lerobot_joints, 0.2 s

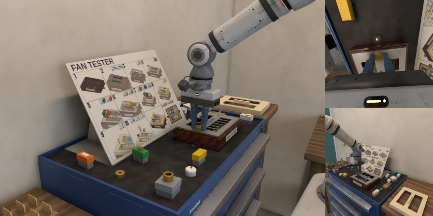R joints -12 11 115 0 54 -81, 482 91 61, 0 0 -100, 100 5 0, 23. Torso joints 476. Camera 48 828 389, 59 -75 -30, -78 -62 1
{"j1.pos": -12.1, "j2.pos": 10.7, "j3.pos": 115.5, "j4.pos": 0.1, "j5.pos": 54.0, "j6.pos": -80.7, "grip.pos": 20, "t1.pos": 476.4}

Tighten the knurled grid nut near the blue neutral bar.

{"j1.pos": -12.0, "j2.pos": 10.8, "j3.pos": 115.4, "j4.pos": 0.2, "j5.pos": 53.9, "j6.pos": -51.9, "grip.pos": 13, "t1.pos": 476.4}
